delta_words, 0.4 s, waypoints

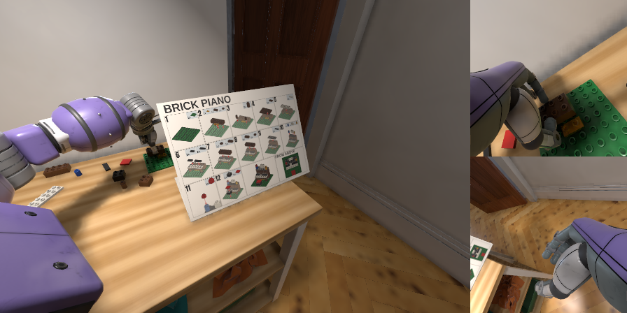R 475 128 42, -75 56 35, 64 48 59, 37, tips 15 21 124, 24 73 125, 6 72 125, -10 40 66. L -312 370 572, 0 100 0, 51 0 -86, 16, tips 16 -25 107, 18 -67 108, 6 -45 62, -10 -43 56. Base. Head 35 35. Camera 399, 0 57 82, 100 0 0

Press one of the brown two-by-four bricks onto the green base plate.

R open 1t500500500i500499500m500500500r500500500 L right 3 down 1 near 2 ccw 1 tipright 1 close 16t501490496i502511495m500500500r500500500 B500500500 E499500
